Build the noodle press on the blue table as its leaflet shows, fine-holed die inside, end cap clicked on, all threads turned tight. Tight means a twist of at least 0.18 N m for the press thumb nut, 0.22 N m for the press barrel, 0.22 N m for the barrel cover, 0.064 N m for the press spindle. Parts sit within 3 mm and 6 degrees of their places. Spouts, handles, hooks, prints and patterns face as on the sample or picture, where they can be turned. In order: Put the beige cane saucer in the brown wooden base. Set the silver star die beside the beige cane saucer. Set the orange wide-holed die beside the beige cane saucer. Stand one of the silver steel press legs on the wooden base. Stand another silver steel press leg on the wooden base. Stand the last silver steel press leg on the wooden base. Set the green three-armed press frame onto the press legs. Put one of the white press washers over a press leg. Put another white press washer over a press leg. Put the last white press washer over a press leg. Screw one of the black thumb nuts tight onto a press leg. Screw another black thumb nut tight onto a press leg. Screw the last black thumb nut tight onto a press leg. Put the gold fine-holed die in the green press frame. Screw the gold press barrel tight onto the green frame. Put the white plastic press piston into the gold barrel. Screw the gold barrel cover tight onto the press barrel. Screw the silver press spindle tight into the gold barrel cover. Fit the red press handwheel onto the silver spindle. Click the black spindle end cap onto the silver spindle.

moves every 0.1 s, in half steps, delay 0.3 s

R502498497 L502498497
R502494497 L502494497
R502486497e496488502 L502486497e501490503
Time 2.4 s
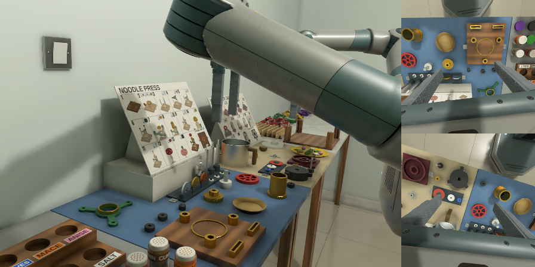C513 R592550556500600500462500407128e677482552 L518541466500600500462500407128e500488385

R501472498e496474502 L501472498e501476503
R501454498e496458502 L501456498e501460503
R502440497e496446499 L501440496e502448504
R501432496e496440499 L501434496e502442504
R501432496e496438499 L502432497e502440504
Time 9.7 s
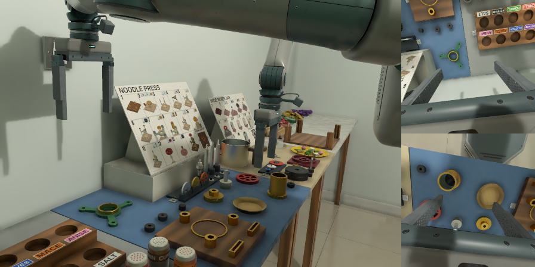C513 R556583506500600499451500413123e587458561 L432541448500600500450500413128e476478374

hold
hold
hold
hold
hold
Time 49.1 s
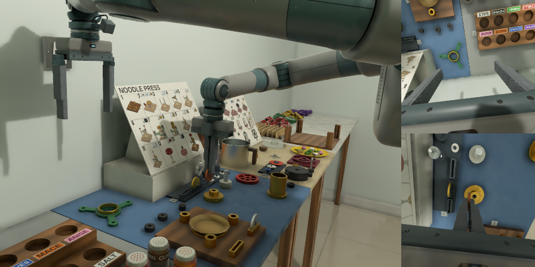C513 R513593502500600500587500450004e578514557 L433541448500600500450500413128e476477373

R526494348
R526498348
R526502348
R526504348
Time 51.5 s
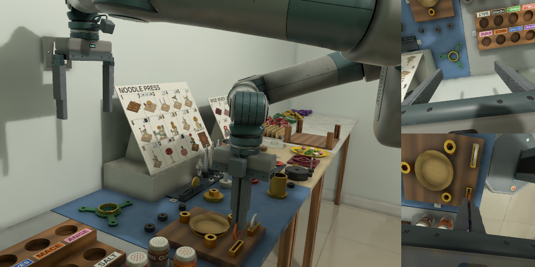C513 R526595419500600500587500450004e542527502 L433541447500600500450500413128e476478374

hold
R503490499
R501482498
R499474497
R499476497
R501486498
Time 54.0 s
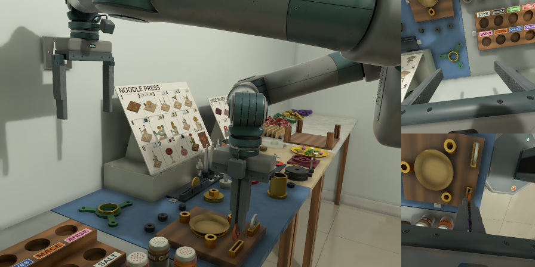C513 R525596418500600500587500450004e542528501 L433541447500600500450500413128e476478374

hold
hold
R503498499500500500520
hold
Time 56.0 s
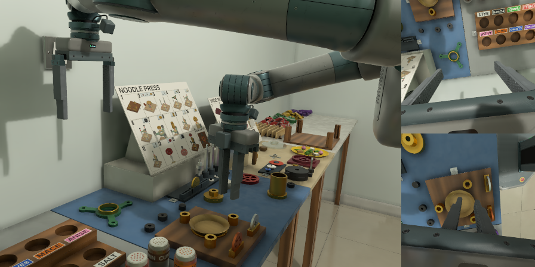C513 R522588446500600499566500425030e551524525 L433541448500600500450500413128e476478374

R485480650500552500500e576472588
R485480650500552500500
R485478650500552500500
R485478650500552500500
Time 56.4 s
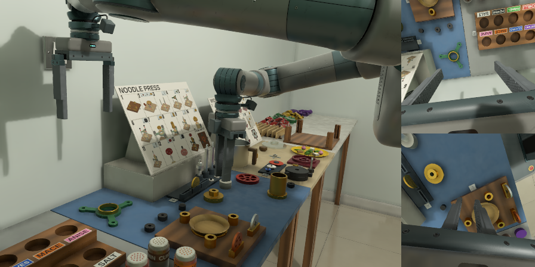C513 R519584472500600500539500408030e563520542 L433541448500600500450500413128e476477373

R485478650503552499500
R485478650503552499500
R485478650503552499500
R485478650500552500500
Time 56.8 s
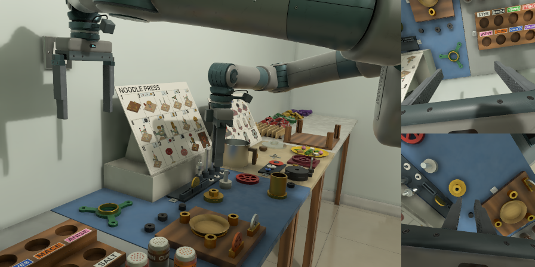C513 R516581495500600499512499401030e575517554 L433541448500600500450500413128e476477373

R487480651500552500500
R486480648502552501500
R487480644502550501500e536476525
R487480636502548501500
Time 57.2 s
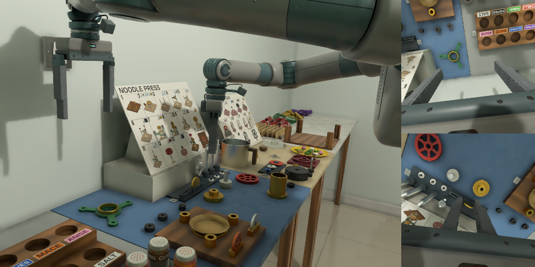C513 R514578518500600500484500401030e585513562 L433541448500600500450500413128e476477373

R490482611502538501500
R493486582502528501500
R497492547502516501500
hold
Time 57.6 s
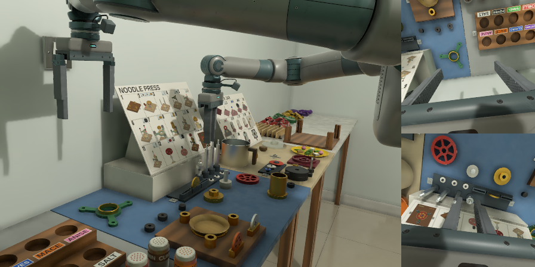C513 R511576540500600500459500409030e592510567 L433541448500600500450500413128e476478373

hold
R500498500
hold
hold
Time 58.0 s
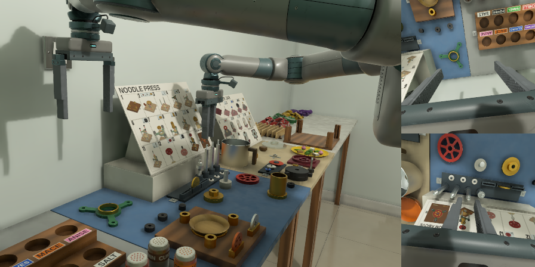C513 R511575548500600500450500413030e594509568 L433541448500600500450500413128e476478373

hold
hold
R502496497
R501496496
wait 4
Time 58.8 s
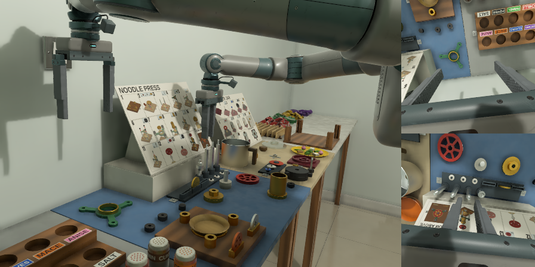C513 R510575548500600500450500413030e594509568 L433540448500600500450500413128e476478373

R502506497
R502514497
R502530497
R501544498
R503558499
R503564499
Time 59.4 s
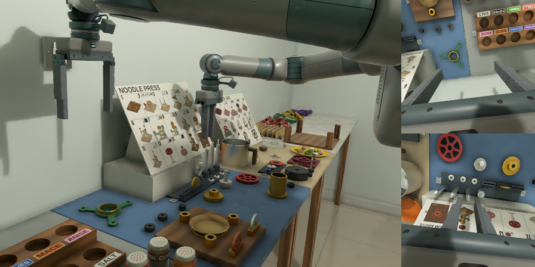C513 R510575548500600500450500413030e594509568 L433541448500600500450500413128e476478373

R504566498
R502562497
R502550497
R502536497
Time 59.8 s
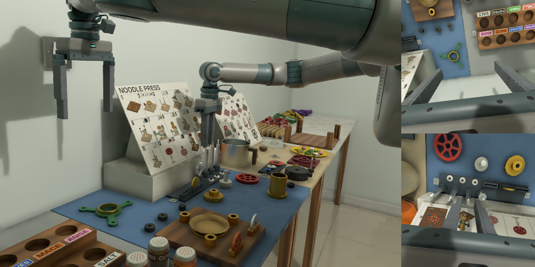C513 R510583548500600500450500413030e594513567 L433541448500600500450500413128e476478373

R503520499
hold
R501502498
R501500498500500500470
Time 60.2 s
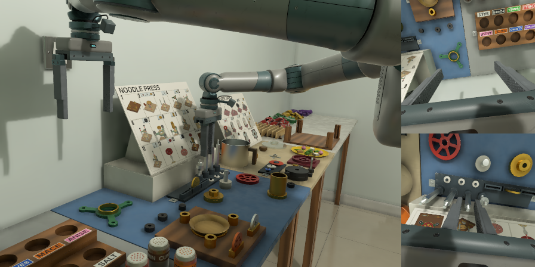C513 R510591548500600500450500413030e594517566 L433541448500600500450500413128e476478373

hold
R501498498
hold
hold
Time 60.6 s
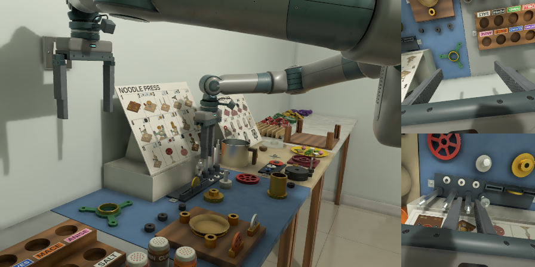C513 R511593548500600500450500413030e594518566 L433540448500600500450500413128e476478373

hold
R501486498
R502474497e494486501
R503450492e492474504
R504434483e494468505
R510436456e489474502
R514448422
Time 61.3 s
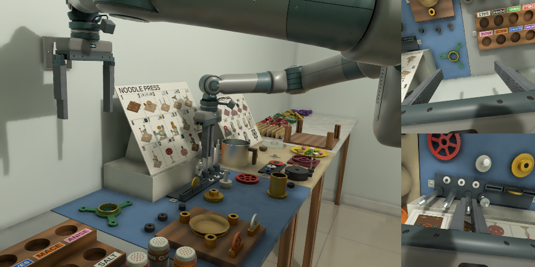C513 R511593548500600500450500413013e594518566 L433541448500600500450500413128e476478373

R522468394
R525480372
R527488361
R529492355
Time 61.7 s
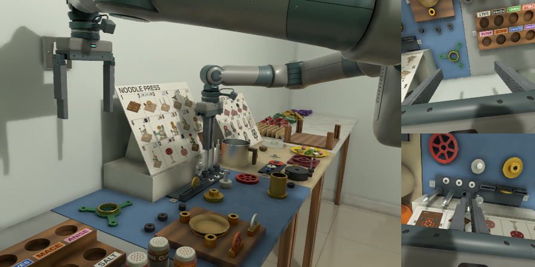C513 R511584543500600500450500413013e594513567 L433540448500600500450500413128e476477373

R530494353
R530494353e447518464
R529494355e440520457
R524494354e433520449
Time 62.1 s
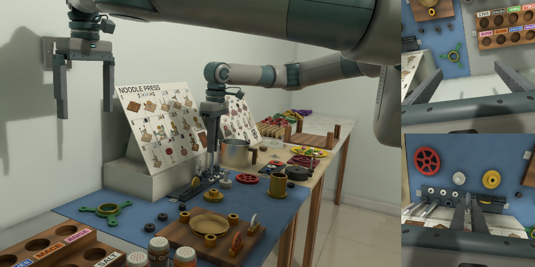C513 R515582523500600501450501413013e590515564 L433541448500600500450500413128e476477373

R519494355e427520443
R511496355
R502496354
R495496354
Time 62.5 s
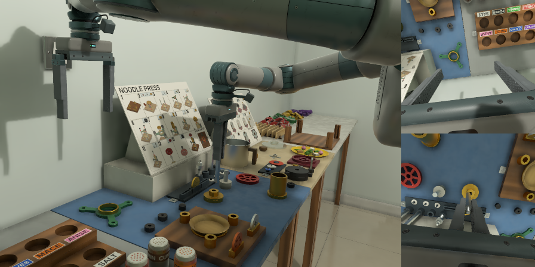C513 R519581504500600501450500413013e581518558 L433540448500600500450500413128e476477373

R488496354
R483496355
R480498356
R478498354
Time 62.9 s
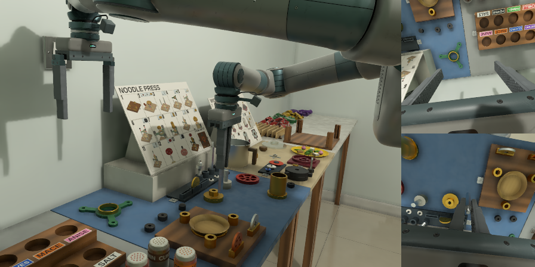C513 R520581479500600501450501413013e568521547 L433541448500600500450500413128e476477373

R476498353e424506381
R477496356e430500380
R478496362
R480496370
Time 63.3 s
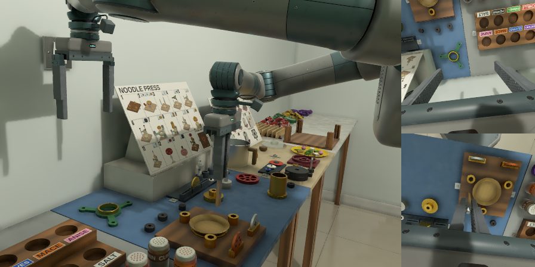C513 R516581456501600501450501413013e555524530 L433541448500600500450500413128e476477373

R485496393
R490498423
R494498455
hold
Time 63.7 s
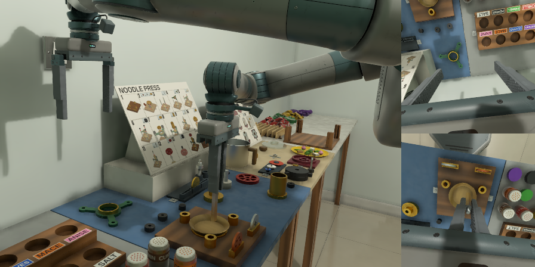C513 R512581435501600501450501413013e545524512 L433541447500600500450500413128e476477373

hold
R503496499
hold
hold
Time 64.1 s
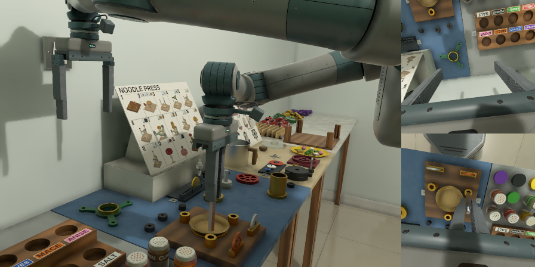C513 R511581425500600501450501413013e541525503 L433541447500600500450500413128e476477374

hold
hold
R505498503
hold
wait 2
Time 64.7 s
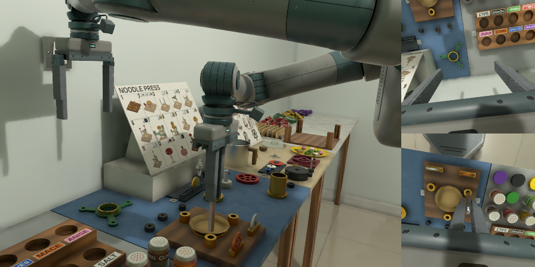C513 R511581424500600500450500413013e541525502 L433541447500600500450500413128e476477374

hold
R502502501
R502508501
R502512501
R503512502
R503512502
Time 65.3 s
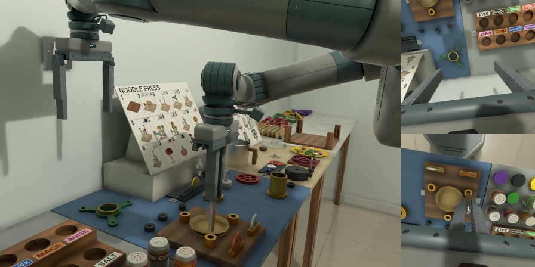C513 R511581425500600500450500413013e541525503 L433541447500600500450500413128e476477374

R503514502
R503518499
R503520499
R503524499
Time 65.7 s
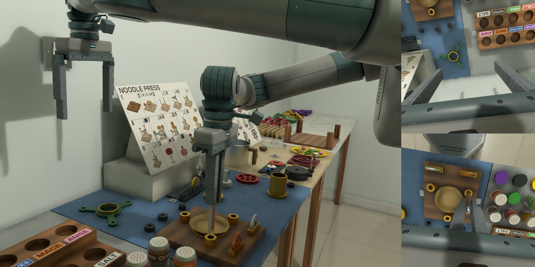C513 R511583425500600500450500413013e542526503 L433541447500600500450500413128e476477374

R502524501
R503528502
R503530502
R503532502
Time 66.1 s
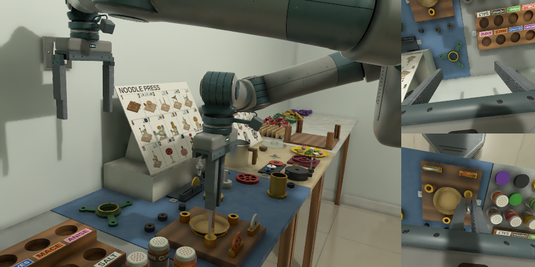C513 R511586425500600500450500413013e543528503 L433541447500600500450500413128e476477374

R503528502
hold
R503514502
hold
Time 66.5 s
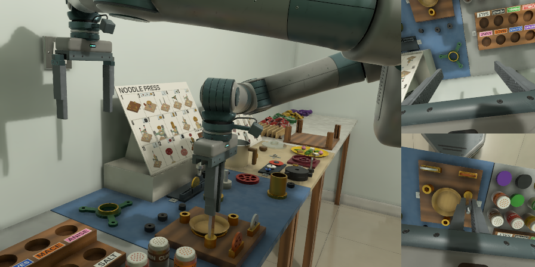C513 R511590425500600500450500413013e543530502 L433541447500600500450500413128e476478374

hold
R502508504
R502504504500500500517
R502502504
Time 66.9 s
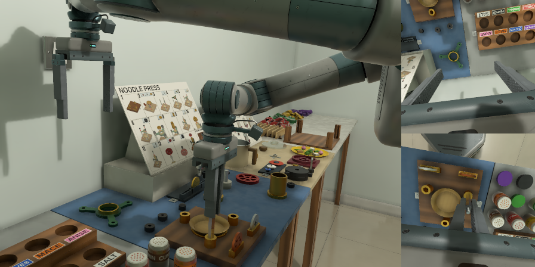C513 R511591425500600500450500413013e544530502 L433540447500600500450500413128e476478374

hold
hold
hold
hold
R503498499
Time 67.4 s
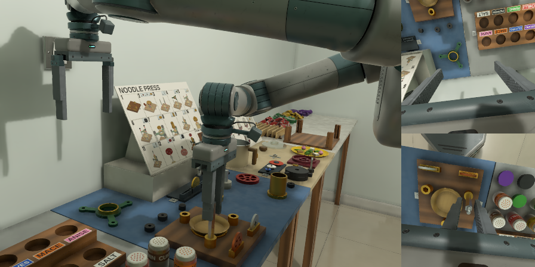C513 R511592425500600500450500413030e544531503 L433541447500600500450500413128e476478374

hold
hold
hold
R503486499
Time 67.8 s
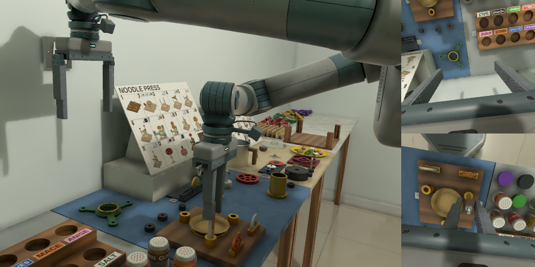C513 R511591425500600500450500413030e544530503 L433540447500600500450500413128e476477373

R503474499
R502448501
R502428504e484454506
R502412511e478422519
R503412524e481414531
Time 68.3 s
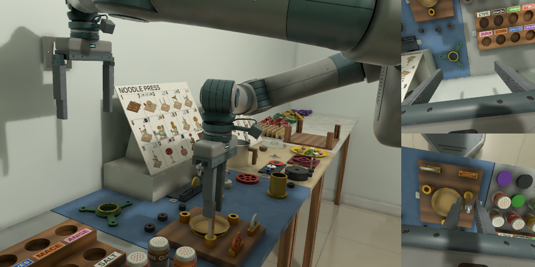C513 R511589425500600500450500413030e543530503 L433541447500600500450500413128e476477374

R506430555e498430557
R507454589
R509476622
R510490642
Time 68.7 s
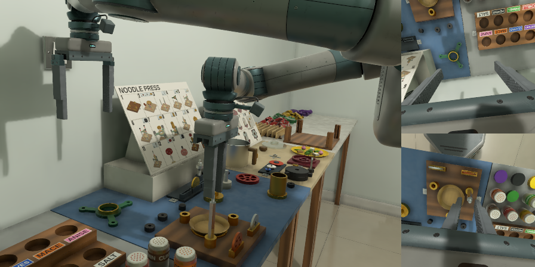C513 R511577427500600500450500413030e541521505 L433541447500600500450500413128e476477374

R509498651
R510500652
R510500652
R510500652
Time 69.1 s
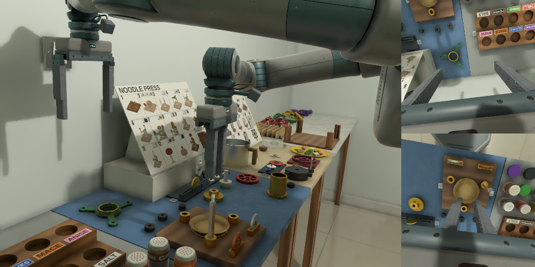C513 R512573444500600500450500413030e545515519 L433541448500600500450500413128e476478374

R511500655e583484602
R511500655e586482597
R511500655
R509500654
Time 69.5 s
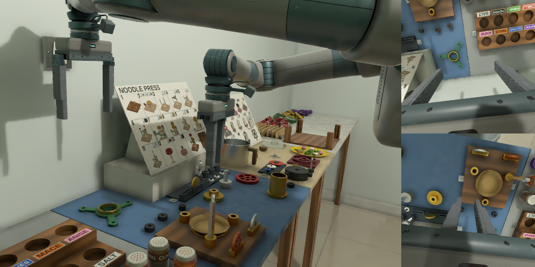C513 R513573468500600500450500413030e556515537 L433541447500600500450500413128e476477373

R509500654
R509500654
R509502654
R509502654
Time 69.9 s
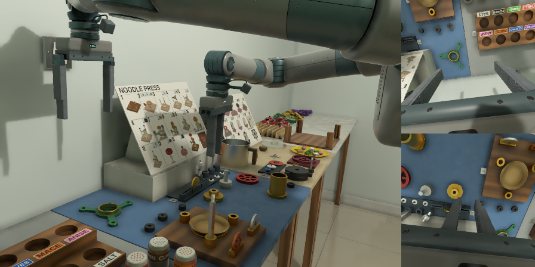C513 R514573489500600500451500413030e570512552 L433541448500600500450500413128e476477373

R509500654e571480546
R509500654
R509498654
R509500654
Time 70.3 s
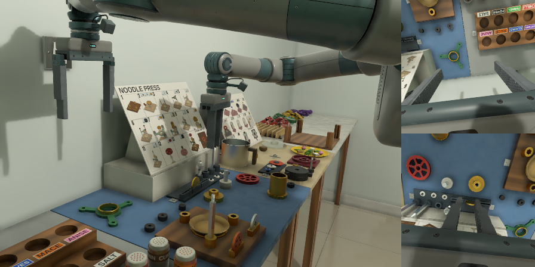C513 R515574515500600500451500413030e584510562 L433541448500600500450500413128e476477373

R508500648502502501500
R508500638
R507500614
R506498584
